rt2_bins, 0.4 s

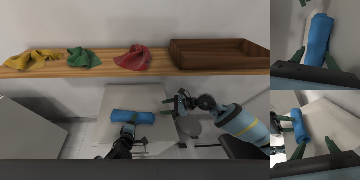R 471 -171 841, 23 74 -63, 95 -30 0, 66. L 407 1 799, 86 -27 -42, -43 4 -90, 66. Base. Head 0 49. Camera 186 0 1323, 66 0 -75, 0 -100 0

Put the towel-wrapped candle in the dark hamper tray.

0 128 128 128 128 128 128 101 111 128 139 132 164 130 76 128 128 128 128 128
